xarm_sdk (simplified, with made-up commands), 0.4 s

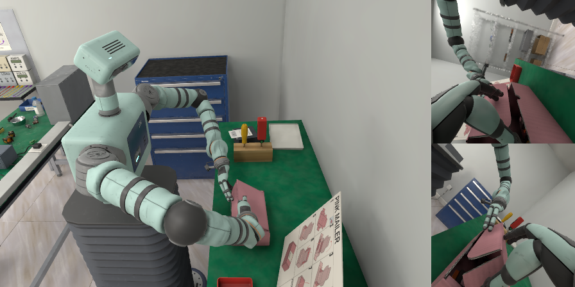R 420 -79 951, -1 47 -88, -1 88 47, 81, tips 13 -10 103, 18 89 104, 3 90 106. L 377 57 923, 46 -39 -80, 10 92 -39, 81, tips 9 9 103, 18 -88 105, 3 -90 105. Base. Camera 416 -831 1745, -8 83 -55, 100 6 -6
right.set_servo_cartesian([419.5, -78.6, 950.6, 152.2, 0.1, -179.1])
right.set_gripper_position(850)
right.move_thumb(13.1, -10.3, 103.3)
right.move_index(17.7, 89.0, 104.2)
right.move_middle(3.2, 89.7, 105.6)
left.set_servo_cartesian([377.0, 56.9, 922.8, -154.2, 27.2, -173.9])
left.set_gripper_position(850)
left.move_thumb(9.4, 9.3, 103.1)
left.move_index(17.8, -88.0, 104.6)
left.move_middle(3.0, -89.7, 104.8)
base.move(0.0, 0.0, 0.0)

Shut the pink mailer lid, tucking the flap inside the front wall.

right.set_servo_cartesian([414.5, -79.4, 943.6, 152.3, 0.1, -179.0])
right.move_thumb(13.1, -10.5, 103.6)
right.move_index(18.1, 87.6, 104.7)
right.move_middle(3.3, 89.2, 105.6)
left.set_servo_cartesian([381.1, 53.5, 912.9, -163.0, 26.4, -174.9])
left.set_gripper_position(845)
left.move_thumb(16.3, 11.6, 102.1)
left.move_index(17.8, -89.4, 104.5)
left.move_middle(2.0, -87.1, 105.5)
base.move(0.0, -0.3, 0.0)
